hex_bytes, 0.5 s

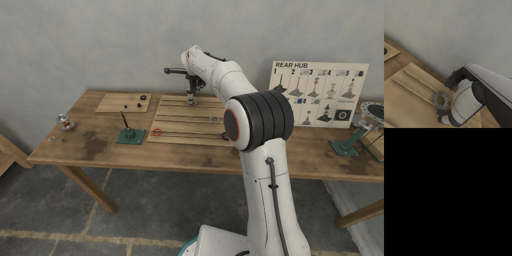R -2 536 749, 0 100 0, 7 0 100, 74, tips 22 19 177, 34 114 178, 9 114 178, -14 57 94, -30 55 85. Base. Camera 604, 0 73 69, 100 0 0

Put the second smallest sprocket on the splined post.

81781988B80080080075F800800800800800800800800800800800800800800800800800800
